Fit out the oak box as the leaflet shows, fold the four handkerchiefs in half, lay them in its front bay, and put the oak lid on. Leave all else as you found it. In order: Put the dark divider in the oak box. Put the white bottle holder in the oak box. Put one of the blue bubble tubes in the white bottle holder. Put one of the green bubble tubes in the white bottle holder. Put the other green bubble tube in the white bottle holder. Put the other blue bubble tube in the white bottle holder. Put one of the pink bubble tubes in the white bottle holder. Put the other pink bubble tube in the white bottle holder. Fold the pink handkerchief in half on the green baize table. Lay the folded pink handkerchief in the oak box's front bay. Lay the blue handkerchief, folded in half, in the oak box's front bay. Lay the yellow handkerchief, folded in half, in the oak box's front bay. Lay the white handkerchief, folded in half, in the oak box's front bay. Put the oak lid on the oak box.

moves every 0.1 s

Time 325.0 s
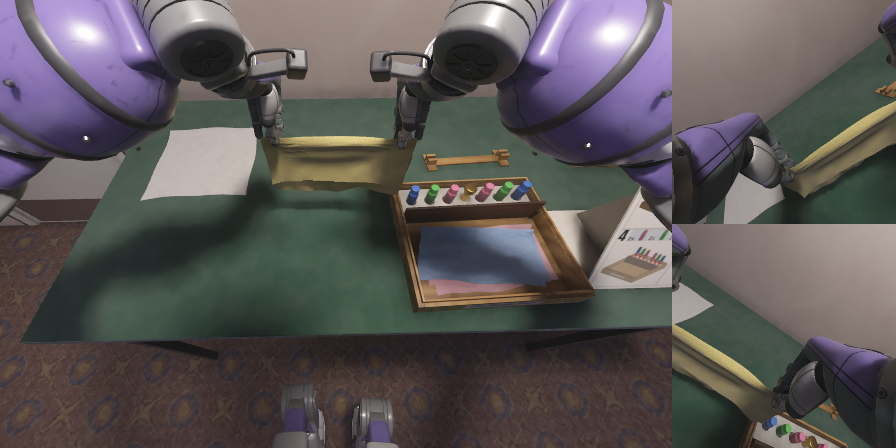C558 R527574339500600501501499600000t516532624i521545624m508547625r487547622e592551289 L475574339500600500499500400000t514463625i521451625m504449626r487453622e405549290 E500558

B486468503
B485466503
B484464504
B483462504
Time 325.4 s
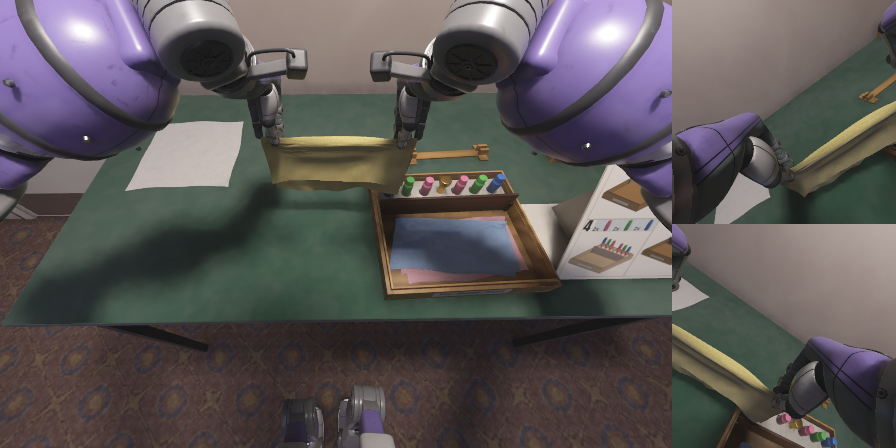C558 R527574339500600501501499600000t516532624i521545624m508547625r487547622e592551290 L475574339500600500499500400000t514463625i521451625m504449626r487453622e405549290 E500558

B483461504
B483460504
B482459504
B482460504
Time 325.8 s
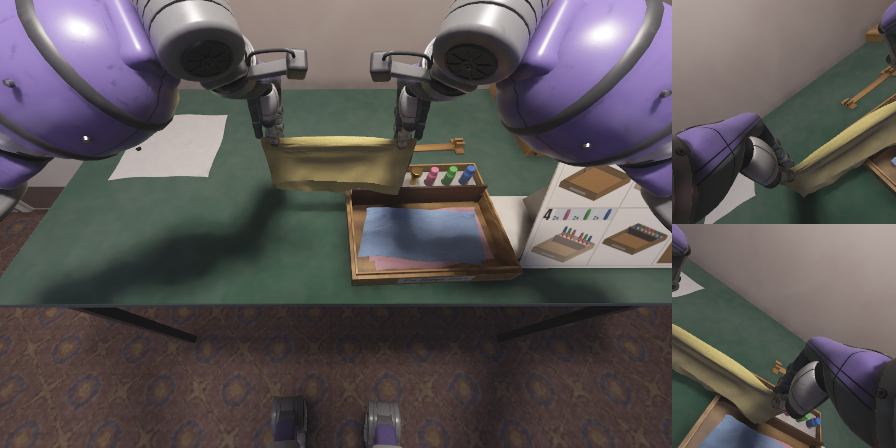C558 R527574339500600501501499600000t516532624i521545624m508547625r487547622e591551290 L475574339500600500499500400000t514463625i521451625m504449626r487453622e405549290 E500558

B482459504
B482459504
B483460504
B484462504
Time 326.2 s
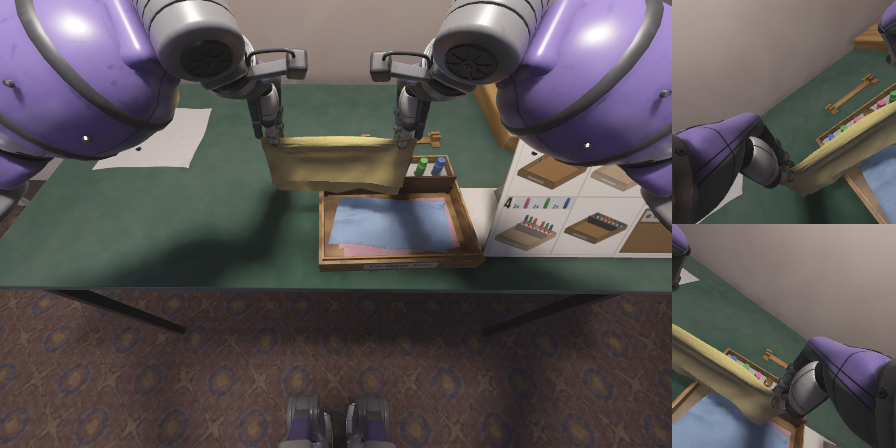C558 R527574339500600501501499600000t516532624i521545624m508547625r487547622e591552290 L475574339500600500499500400000t514463625i521451625m504449626r487453622e404549291 E500558

B484463504
B484465504
B485466504
B486468503
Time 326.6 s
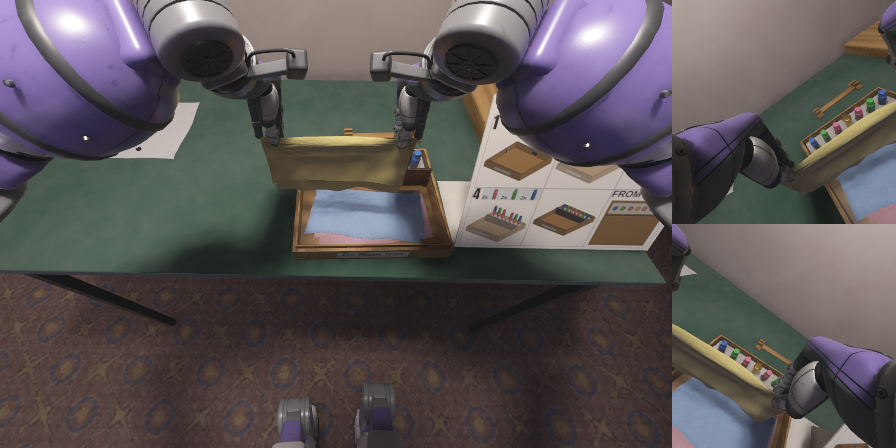C558 R527574339500600501501499600000t516532624i521545624m508547625r487547622e594552289 L475574339500600500499500400000t514463625i521451625m504449626r487453622e407549290 E500558

B487471503
B488473503
B489475503
B491479502
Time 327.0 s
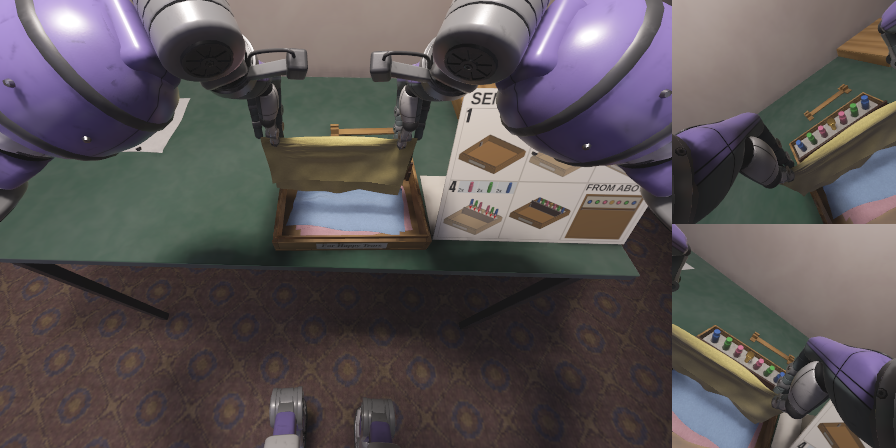C558 R527574339500600501501499600000t516532624i521545624m508547625r487547622e592552290 L475574339500600500499500400000t514463625i521451625m504449626r487453622e405549290 E500558

B492482501
B493485501
B495489501
B497492501
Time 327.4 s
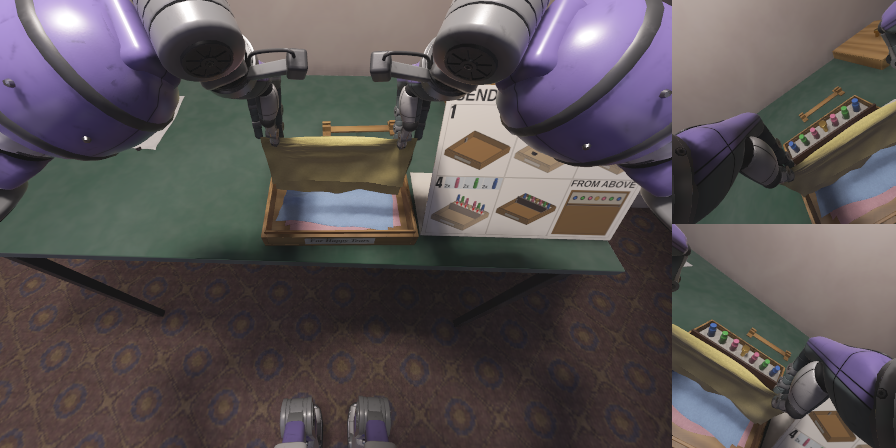C558 R527574339500600501501499600000t516532624i521545624m508547625r487547622e593552289 L475574339500600500499500400000t514463625i521451625m504449626r487453622e406549290 E500558

B498495501
hold
hold
hold
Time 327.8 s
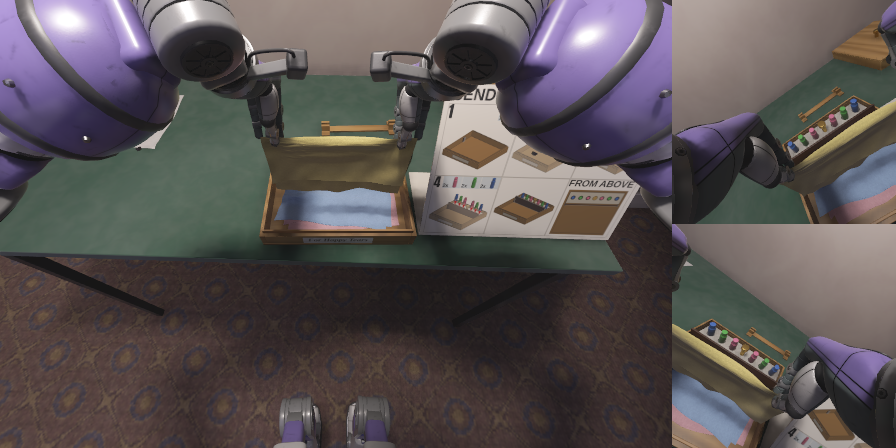C558 R527574339500600501501499600000t516532624i521545624m508547625r487547622e594552289 L475574339500600500499500400000t514463625i521451625m504449626r487453622e407549289 E500558

hold
hold
hold
hold
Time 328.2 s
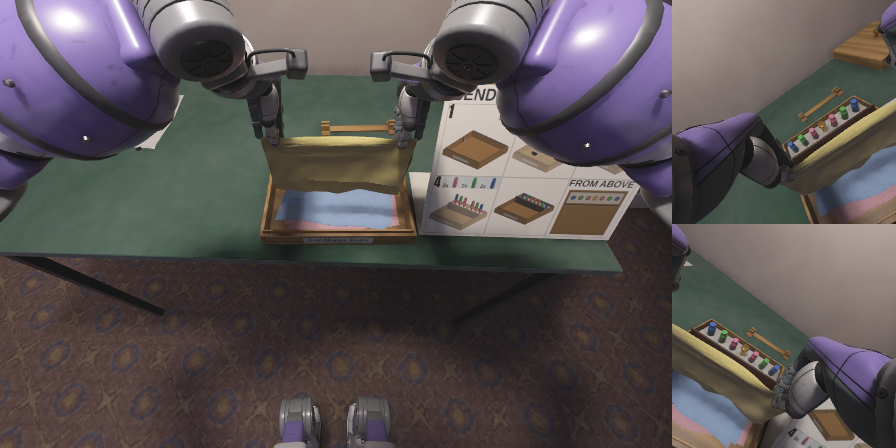C558 R527574339500600501501499600000t516532624i521545624m508547625r487547622e594551289 L475574339500600500499500400000t514463625i521451625m504449626r487453622e407549289 E500558

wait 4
R500506496 L500505496
R500512492 L500511491
R500517489 L500517487
R500519487500499500500 L500519485
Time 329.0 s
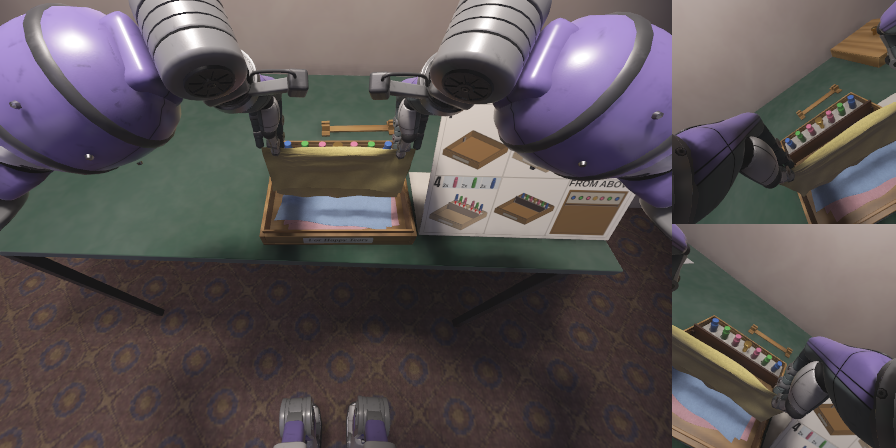C558 R527578337500600501501499600000t516532624i521545624m508547625r487547622e595554287 L475577337500600500499500400000t514463625i521451625m504449626r487453622e406552288 E500558

R500520486 L500520484
R500520487 L500520484
R500520487 L500519484500499500500
R500517489 L500518485
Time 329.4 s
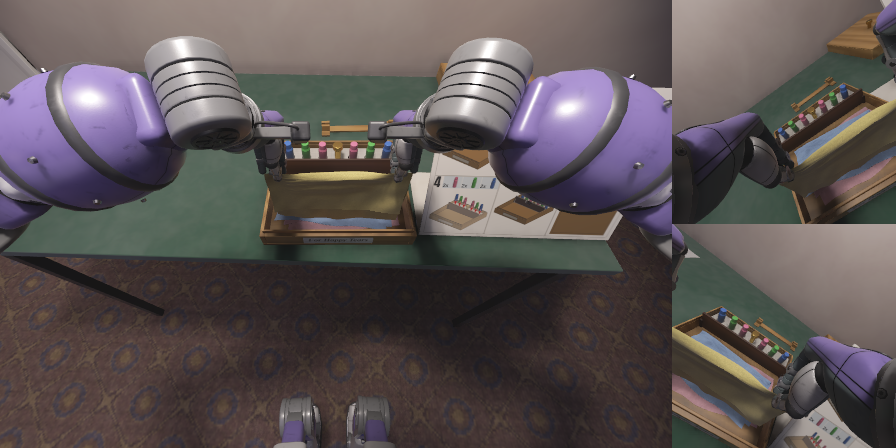C558 R527587330500600501500499600000t516532624i521545624m508547625r487547622e597558283 L475586329500600500500500400000t514463625i521451625m504449626r487453622e404556284 E500558

R500514493 L500516489
R500512496 L500514493
R500511499 L500512496
R500510500 L500511498
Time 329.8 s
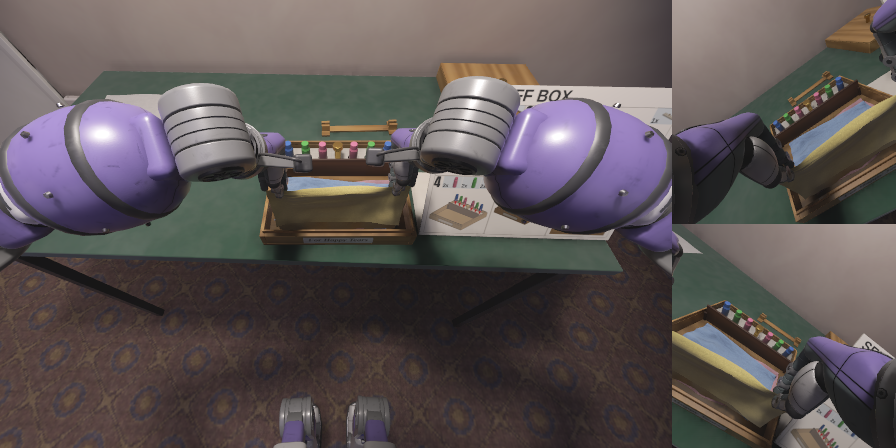C558 R527592328500600501500499600000t516532624i521545624m508547625r487547622e597561281 L475593326500600500500500400000t515463625i521451625m504449626r487453622e403560282 E500558

R501509503 L500510502
R501507505 L500509505
R500507506 L500508506e500499501
R500507506 L500507506
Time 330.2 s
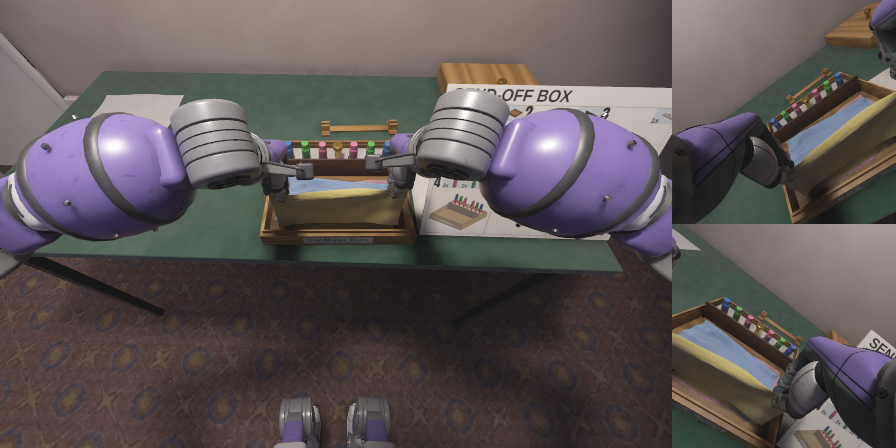C558 R527596330500600501500499600000t516532624i521545624m508547625r487547622e597562281 L475596327500600500500500400000t515463625i521451625m504449626r487453622e403561281 E500558

R500509503e501500499 L500507504
R500511500 L500508502
R500513498 L500510500
R500514498 L500511500
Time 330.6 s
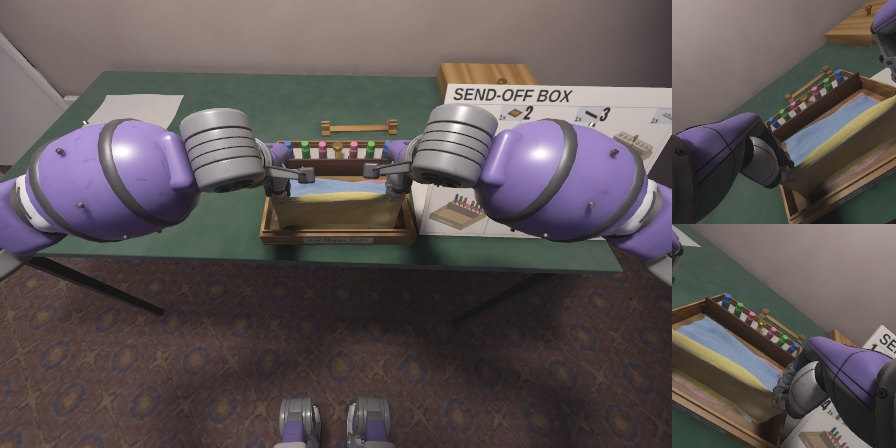C558 R527600331500600500500500600000t516532624i521545624m508547625r487547622e598563280 L475600328500600500500500400000t515463625i521451625m504449626r487453622e403562281 E500558

R500513504 L500511505
R500514509 L500512510
R500514512 L500514513
R500513513 L500514514
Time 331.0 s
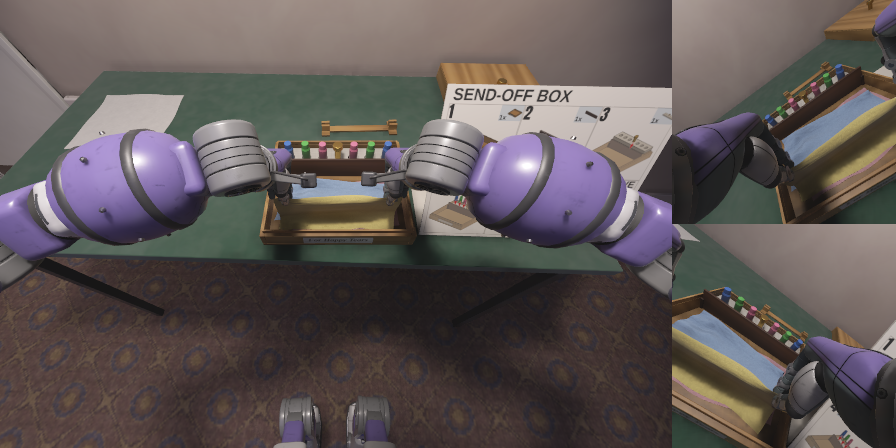C558 R527606334500600500500500600000t516532624i521545624m508547625r487547622e597566279 L475605332500600500500500400000t515463625i521451625m504449626r487453622e404564280 E500558

R500513514 L500514515
R500513514 L500514516
R500514513 L500514515
R500514513 L500514515
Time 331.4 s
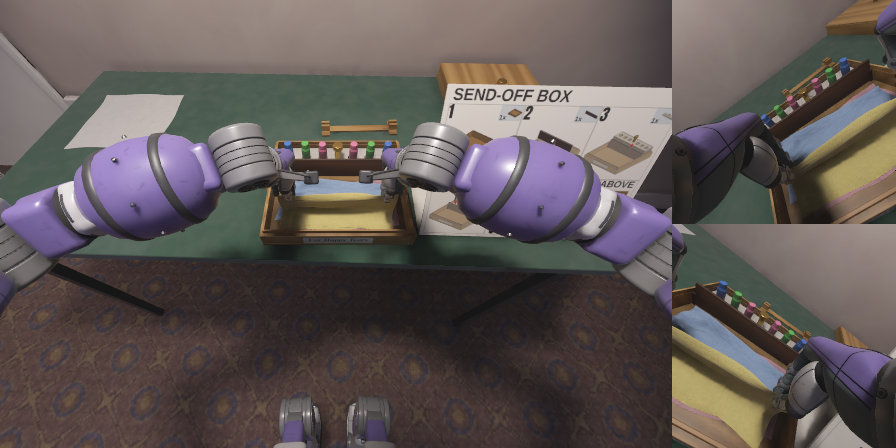C558 R527612339500600500500500600000t516532624i521545624m508547625r487547622e594567280 L475611338500600500500500400000t515463625i521451625m504449626r487453622e406566281 E500558

R500513513 L499514515
R500513513 L500514515
R500514514 L500515515
R500514514e495501504 L500515515
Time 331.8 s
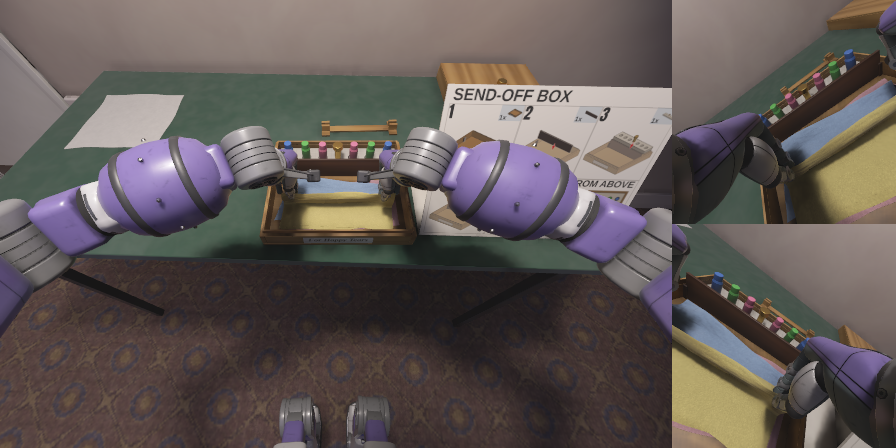C558 R527618345500600500500500600000t516532624i521545624m508547625r487547622e592569281 L475617345500600500500500400000t515463625i521451625m504449626r487453622e409568282 E500558

R500513514 L500514516
R501512513 L500513515e507500505
R500511511 L500511512
R500508508 L500508509
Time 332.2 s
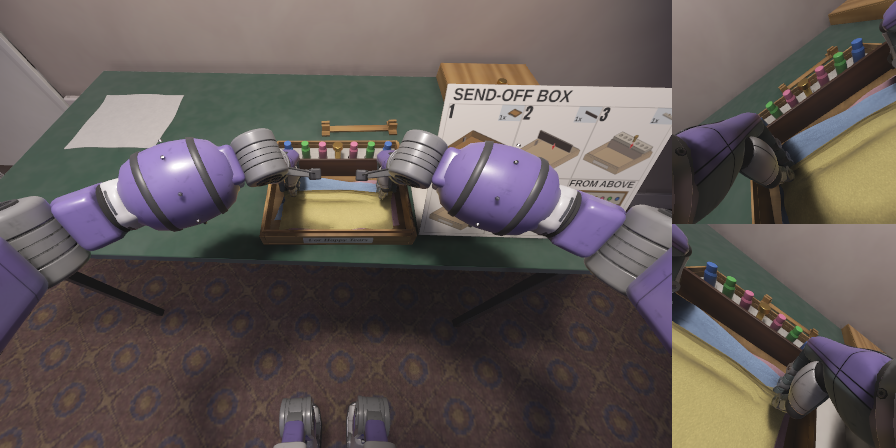C558 R527623350500600500500500600000t516532624i521545624m508547625r487547622e589570282 L475623351500600500500500400000t515463625i521451625m504449626r487453622e412568284 E500558

R500504504 L500505505
hold
hold
hold
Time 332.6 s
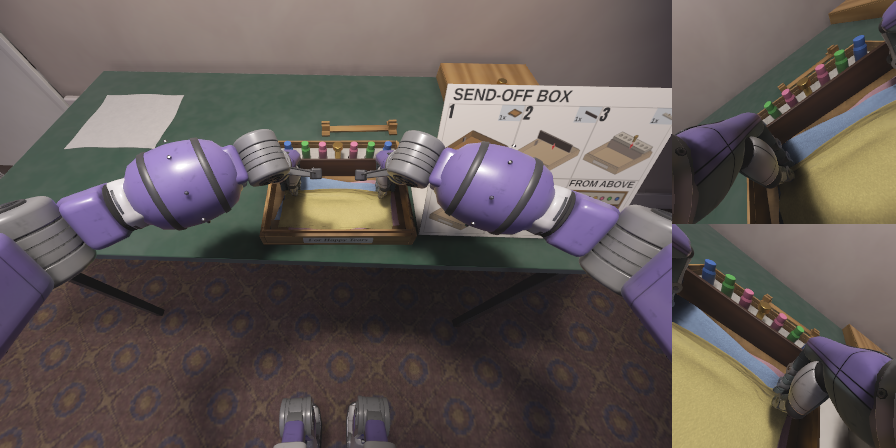C558 R527624352500600501500499600000t516532624i521545624m508547625r487547622e589570282 L475624352500600500500500400000t515463625i521451625m504449626r487453622e413569284 E500558

R500501501501500500500 L499500501501500500500
R500500502503500500500t502525491i498490495m497494496r500502500 L500499501502500500500t503474489i498513494m500507496r500498500
R500500502503500500500t500513496i500505501m497503499r500508500 L500499502503500500500t502489495i500501499m500498498r500493500
R501499502503500500500t499501499i499514501m497512500r500511500 L500500502503500500500t501503499i501495499m500489500r500489500
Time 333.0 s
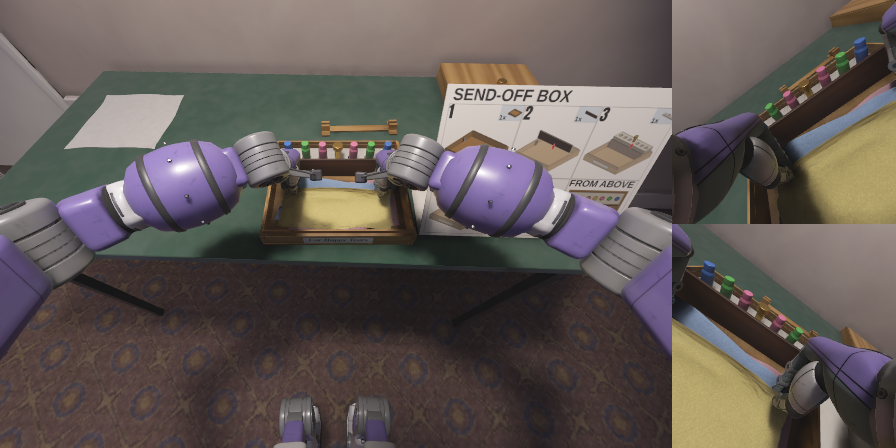C558 R527624352500600504500496600000t516533624i523547624m505549625r487549621e589571282 L475624353500600503500503400000t513462625i517449625m503449625r487450622e412569284 E500558

R501500503503500500500t499497500i499516501m499514500r500515501 L499500502503500500500t502507500i503486501m501488500r500487500
R500500503503500500500t499494501i498516500m499514500r500510500 L500499502503500500500t501509500i502485500m500489500r500490500
R500500502503500500500i499507500m500507500 L500499502504500500500i501491500m500496500r500494500
R500499501503500500500m500502500 L501499502504500500500t500502500
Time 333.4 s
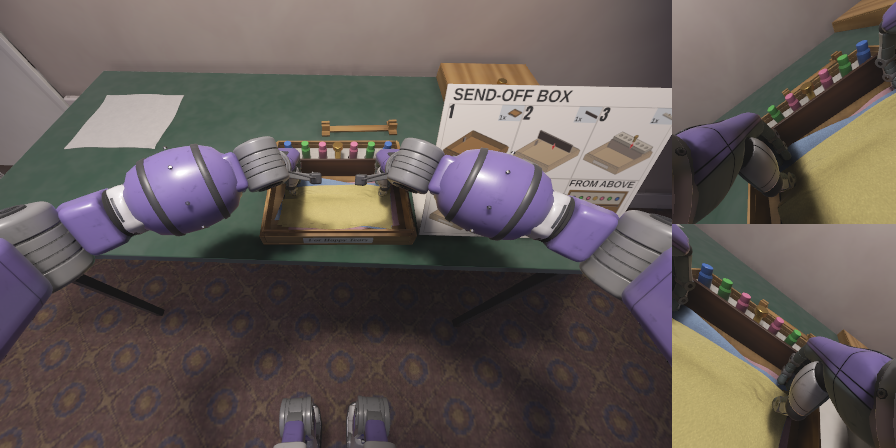C558 R527624354500600508500492600019t515530624i521565625m504564625r487563622e589571281 L475624354500600508500508400020t515470624i521435625m504436625r487437622e412570283 E500558

R500499502503500500500 L500500502503500500500i500502500
R500499502504500500500 L500499502503500500500
R500498502 L500499502503500500500
R500497501503500500500t500501500 L500497501503500500500
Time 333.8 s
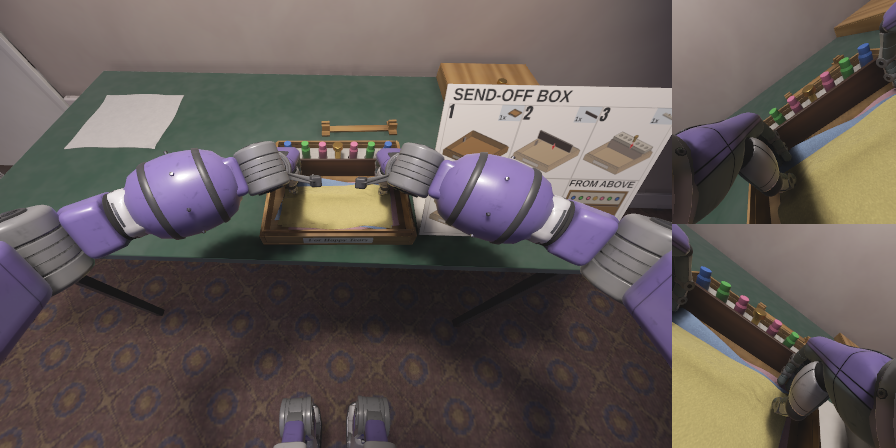C558 R527623354500599513500487599019t515530624i521564625m504564625r487563621e589572281 L475623355500599513500513401018t515470624i521437625m504436625r487436622e412570282 E500558

R500492501 L500493501
R500489500 L500488500
R500485500 L500485499
R499485498498500500500 L500484497499500500500
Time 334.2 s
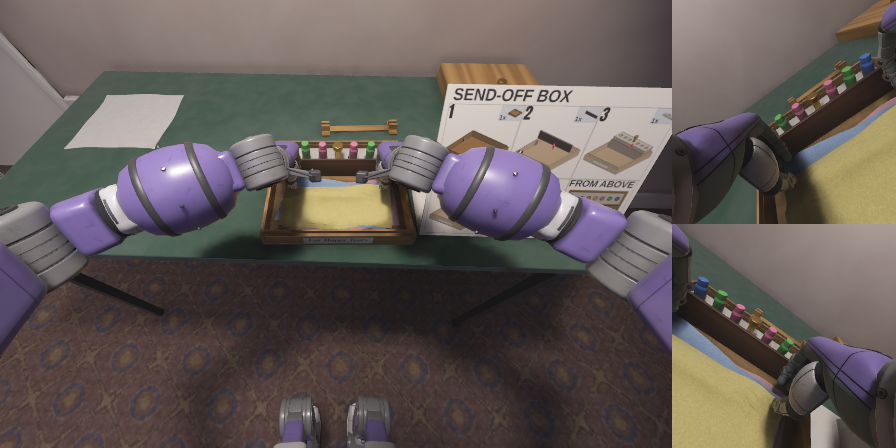C558 R527618354500599514500486599018t515531624i521564625m504564625r487563621e590571281 L475618355500599514500514401018t515470624i521437625m504436625r487436622e411569282 E500558

R499481494496500500500 L499481494496500500500
R499478491494499500500 L500478491494500500500
R500476490493499500500e504485507 L499477490493500500500e496485507
R500478490492500500500e503485508 L499477490493500500500
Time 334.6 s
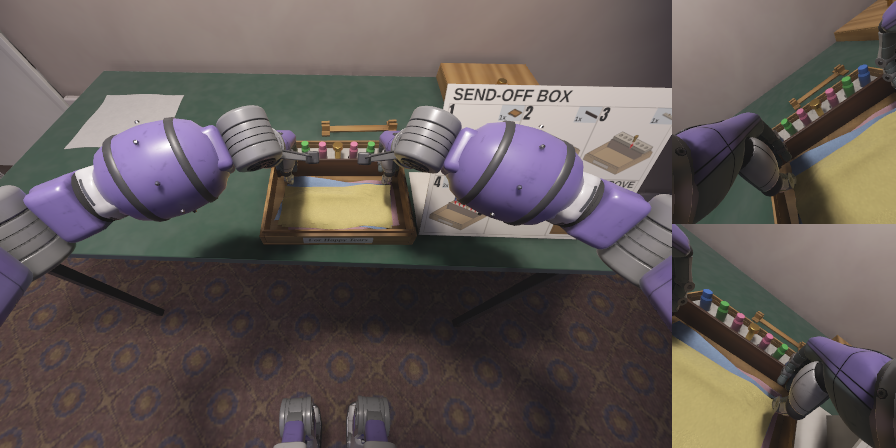C558 R527609350500600505500495600018t515531624i521564625m504564625r487563621e591566283 L475609351500600505500505400018t515470624i521437625m504436625r487436622e409565284 E500558

R500482493494500500500 L500482492494500500500
R499488495496500500500 L500488494495500500500
R500493498 L500493497
R500497499
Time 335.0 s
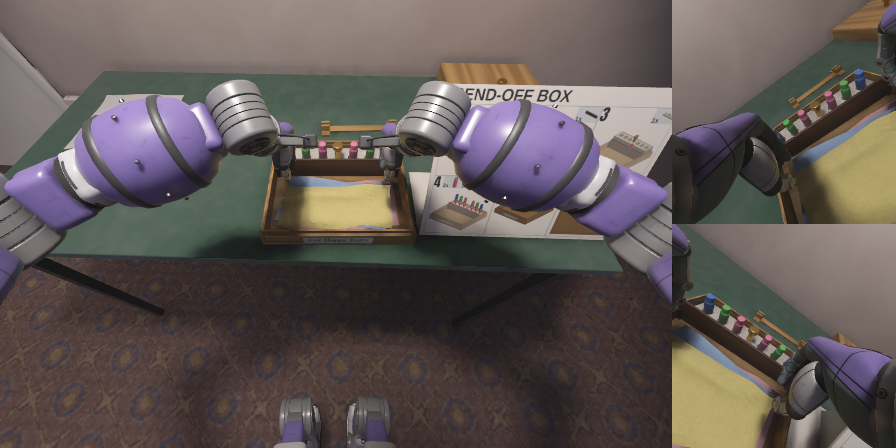C558 R527604348500600500500500600018t515531624i521564625m504564625r487563621e592563285 L474604348500600500500500400018t515470624i521437625m504436625r487436622e408561286 E500558

hold
hold
R500498505t500496500i500503500m500503500r500504500 L500499505t500503500i500496500m500497500r500496500
R500496511t500490500i500509500m500509500r500510500 L500496511t500509500i500491500m500491500r500491500
R500494515t500486500i500513500m500513500r500511500 L501494515t500513500i500487500m500487500r500487500
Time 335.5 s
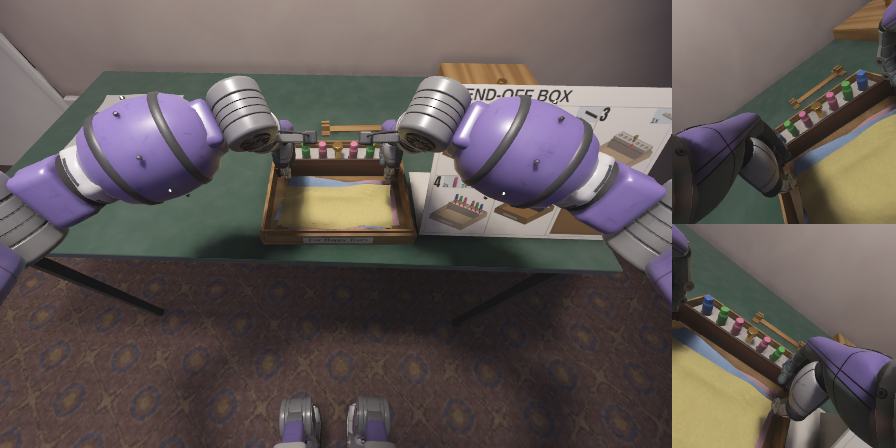C558 R527603350500600500500500600025t515527624i521567625m504567625r487568622e591563286 L474603350500600500500500400025t515473624i521433625m504433625r487432622e409561286 E500558

R500494516r500510500 L501493516
R500493516 L500493516t500506500i500494500r500494500
R500493516 L499493516
R500493516500501500500 L500493516
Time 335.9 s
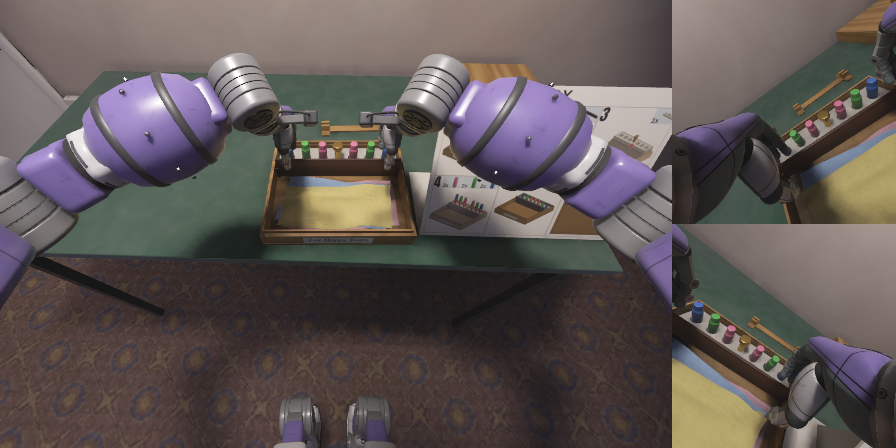C558 R527601357500600500500500600045t515516624i521577625m504577625r487577622e588561288 L474601357500600500500500400045t515483624i521423625m504423625r487422622e412559289 E500558

R500493515 L500494515
R500495513 L500495513
R500497509 L500496509
R500498505500500500500 L500497505
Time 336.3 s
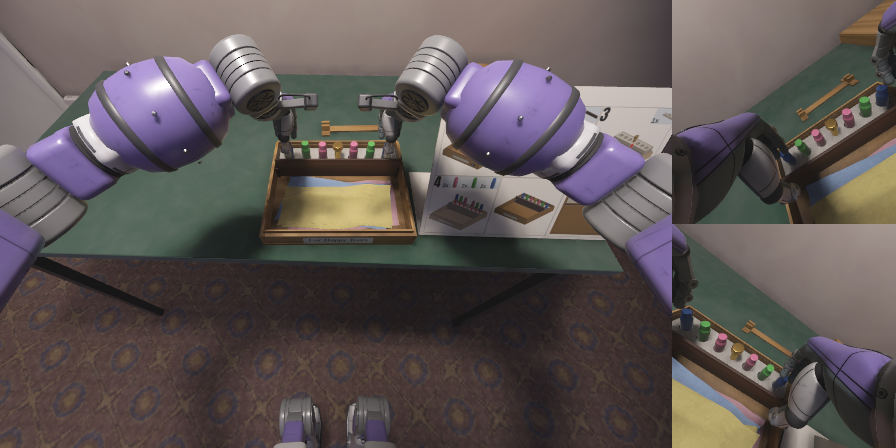C558 R526598362500600500500500600046t515516624i521577625m504577625r487577622e586560291 L474598362500600500500500400046t515484624i521423625m504423625r487422622e415558291 E500558

hold
hold
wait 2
B501502500
L500500500500501501500 B501505500
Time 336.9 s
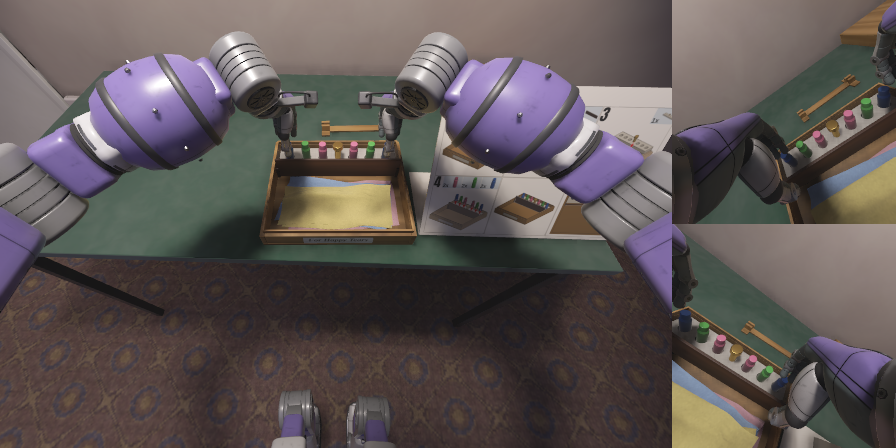C558 R527598363500600500500500600046t515516624i521577625m504577625r487577622e585560291 L474598363500600500500500400046t515484624i521423625m504423625r487422622e415558292 E500558

B502507500
L499501500500500500500 B503509500
B504511500
R500500500 B504513500
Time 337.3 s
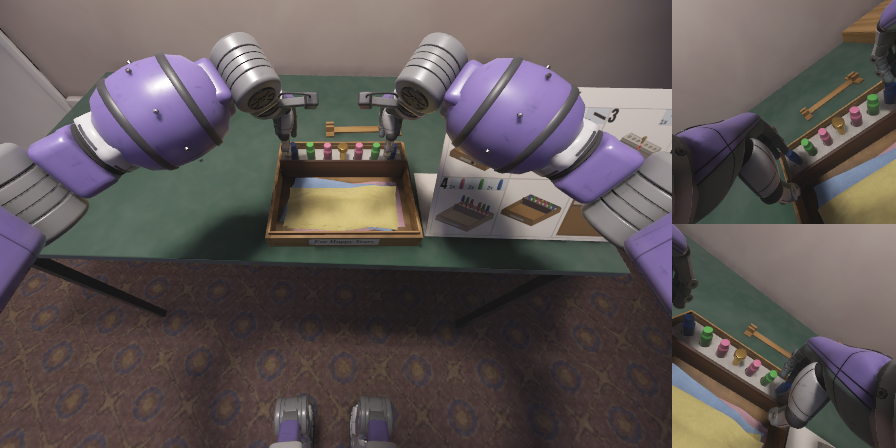C558 R527598363500600500500500600046t515516624i521577625m504577625r487577622e585560291 L474598363500600500500500400046t515484624i521423625m504423625r487422622e415558292 E500558

B505516500
B506518500
B506520500
B507522499
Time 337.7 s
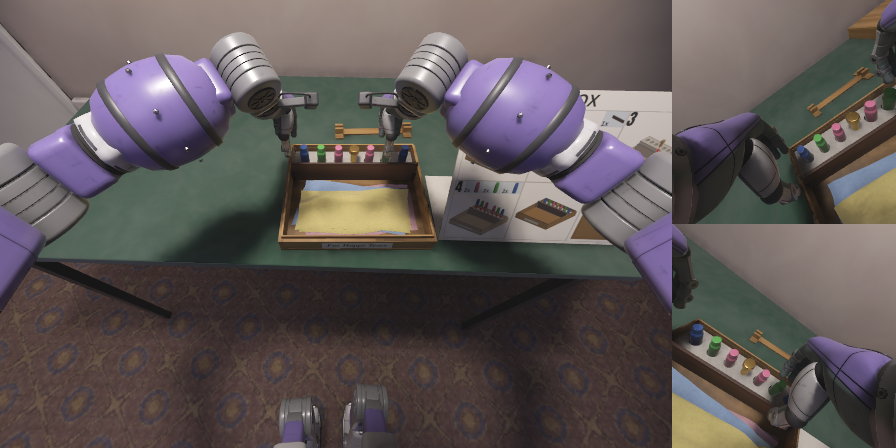C558 R527598363500600500500500600046t515516624i521577625m504577625r487577622e585560291 L474598363500600500500500400046t515484624i521423625m504423625r487422622e415558292 E500558

B507523499
B508525500
B509528500
B509529500
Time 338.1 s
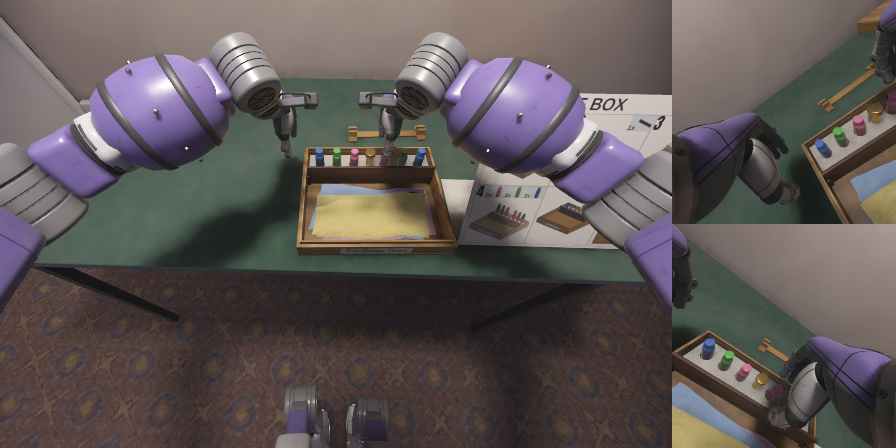C558 R527598363500600500500500600046t515516624i521577625m504577625r487577622e585560291 L474598363500600500500500400046t515484624i521423625m504423625r487422622e415558292 E500558

B509531500
B510532500
B511534499
B512535499
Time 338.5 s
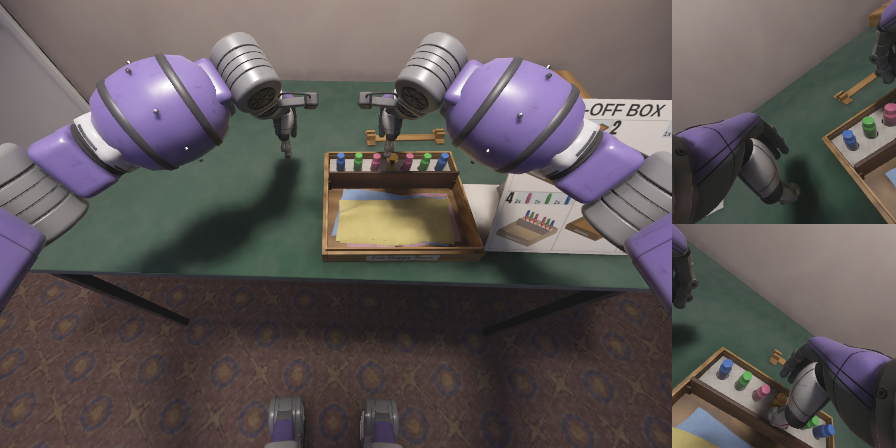C558 R527598363500600500500500600046t515516624i521577625m504577625r487577622e585560291 L474598363500600500500500400046t515484624i521423625m504423625r487422622e415558292 E500558

B512536500
B512538500
B511538500
B512539499
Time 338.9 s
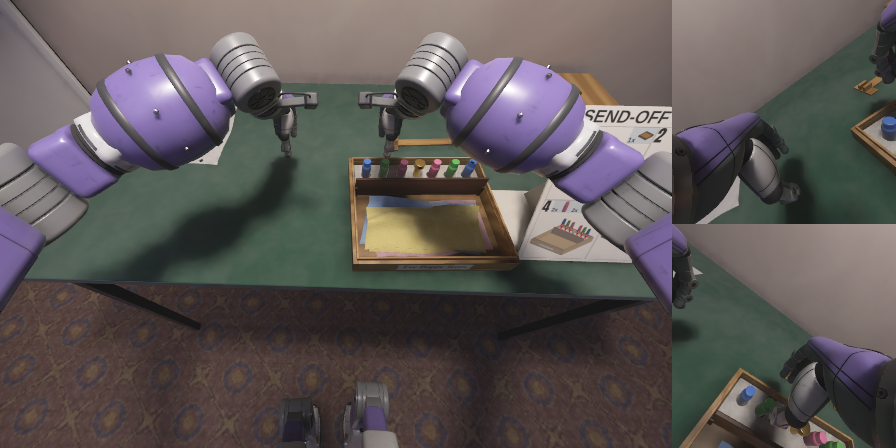C558 R527598363500600500500500600046t515516624i521577625m504577625r487577622e585560291 L474598363500600500500500400046t515484624i521423625m504423625r487422622e415558292 E500558

B512539499
B513540500
B513540500
B513541500
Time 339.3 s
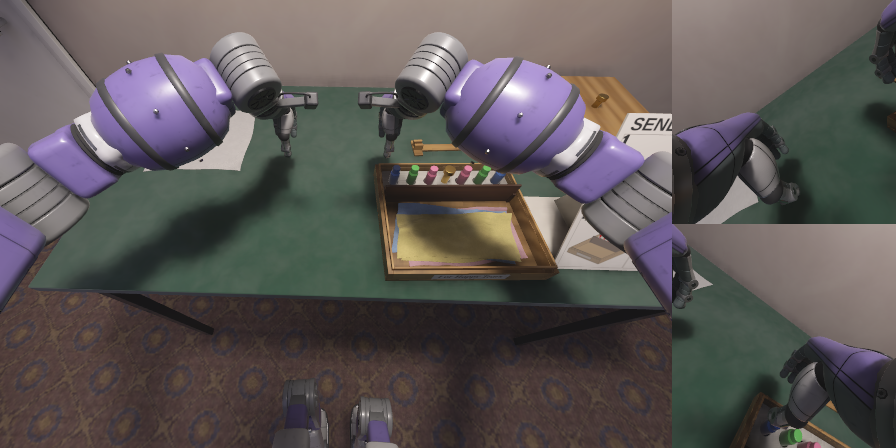C558 R527598363500600500500500600046t515516624i521577625m504577625r487577622e585560291 L474598363500600500500500400046t515484624i521423625m504423625r487422622e415558292 E500558

B513542499
B513542500
B513542500
B513541500
